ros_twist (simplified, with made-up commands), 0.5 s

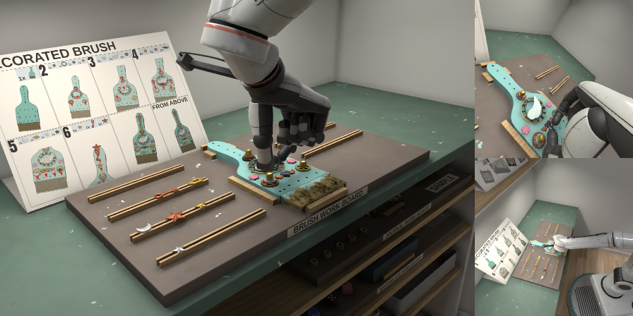R 453 -332 873, 0 -2 -100, -15 -99 2, 3, tips 25 49 155, 26 83 157, 9 63 89, -15 60 80, -31 59 72. Base. Camera 183 320 1205, 44 -80 -41, -89 -46 -4

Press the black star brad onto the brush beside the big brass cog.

twist: {linear: {x: -0.093, y: -0.102, z: -0.039}, angular: {x: 0.00, y: 0.00, z: -0.01}}
gripper: {position: 0.000}
thumb: {thumb_x: 0.000, thumb_y: 0.000, thumb_z: 0.000}
index: {index_x: 0.000, index_y: 0.000, index_z: 0.000}
middle: {middle_x: 0.000, middle_y: 0.000, middle_z: 0.000}
ring: {ring_x: 0.000, ring_y: 0.000, ring_z: 0.000}
little: {little_x: 0.000, little_y: 0.000, little_z: 0.000}
cmd_vel: {linear: {x: 0.000, y: 0.000}, angular: {z: 0.000}}
